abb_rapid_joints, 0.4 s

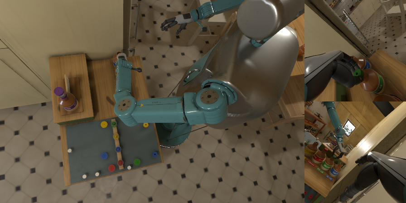R joints -2 71 -36 125 35 -7 16, 354 -201 311, 33 34 -88, 62 62 48, 96, tips 15 -12 123, 21 106 124, 4 106 125. L joints 56 31 -91 80 48 -30 20, 481 92 176, 3 -1 -100, -70 71 -3, 21, tips 18 -28 124, 23 -63 125, 5 -64 125. Torso joints 527. Base. Camera 165 535 1194, 4 -33 -94, -83 -54 15
T_ROB_R: MoveAbsJ [-1.7,71.3,-36.3,125.4,35.1,-7.2,16.2], vmax, fine, tool0;
T_ROB_R: g_MoveTo 96.0;
T_ROB_R: Set_thumb [15.0,-12.1,123.1];
T_ROB_R: Set_index [21.2,105.7,124.2];
T_ROB_R: Set_middle [4.1,106.4,125.3];
T_ROB_L: MoveAbsJ [55.7,30.9,-90.9,80.2,47.5,-29.9,19.8], vmax, fine, tool0;
T_ROB_L: g_MoveTo 20.8;
T_ROB_L: Set_thumb [17.7,-27.7,123.6];
T_ROB_L: Set_index [23.3,-62.9,124.7];
T_ROB_L: Set_middle [5.2,-64.1,124.8];
Set_torso [527.2];
Set_base [0.0,0.0,0.0];

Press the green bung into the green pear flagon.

T_ROB_R: MoveAbsJ [-2.0,71.4,-36.1,125.5,35.0,-7.1,16.2], vmax, fine, tool0;
T_ROB_R: Set_thumb [15.0,-12.0,123.1];
T_ROB_R: Set_index [21.2,105.6,124.3];
T_ROB_R: Set_middle [4.0,106.3,125.3];
T_ROB_L: MoveAbsJ [56.4,31.3,-90.8,81.1,48.3,-30.7,19.4], vmax, fine, tool0;
T_ROB_L: g_MoveTo 6.2;
T_ROB_L: Set_thumb [18.1,-54.4,114.5];
T_ROB_L: Set_index [21.9,-51.3,121.0];
T_ROB_L: Set_middle [6.0,-50.3,119.4];
